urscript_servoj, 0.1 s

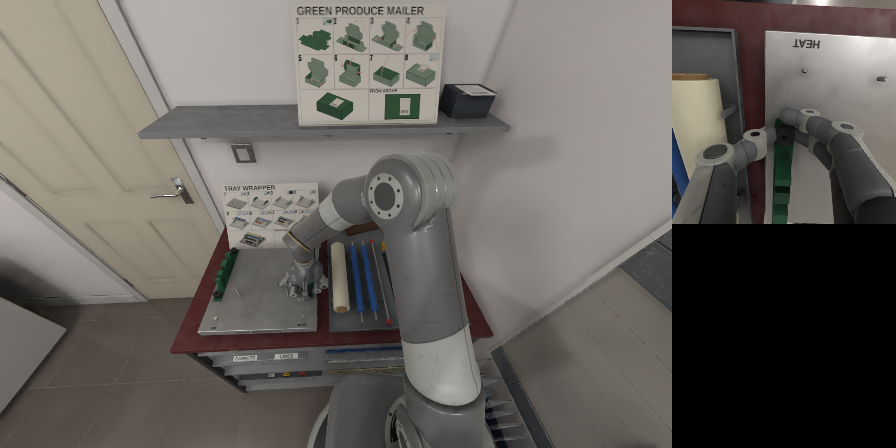R joints -17 33 26 115 -35 43 -51, 438 306 63, 0 0 -100, -13 99 0, 20, tips 0 -22 175, 30 4 171, 0 21 178, -30 109 170. Torso joints 763. Base. Camera 22 164 816, 72 7 -69, 10 -99 0
servoj([-0.3001, 0.5835, 0.4548, 1.9993, -0.6060, 0.7590, -0.8825])
rq_move(222)
set_thumb([0.000, -0.022, 0.175])
set_index([0.030, 0.004, 0.171])
set_middle([0.000, 0.021, 0.178])
set_ring([-0.030, 0.109, 0.170])
set_torso([0.763])
set_base([0.000, 0.000, 0.0000])

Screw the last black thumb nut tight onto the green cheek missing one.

servoj([-0.3455, 0.5754, 0.4022, 1.9917, -0.5529, 0.7530, -0.6780])
rq_move(247)
set_thumb([0.000, -0.002, 0.166])
set_index([0.030, 0.002, 0.171])
set_middle([0.000, -0.001, 0.170])
set_ring([-0.030, 0.109, 0.169])
set_base([0.000, 0.000, 0.0006])
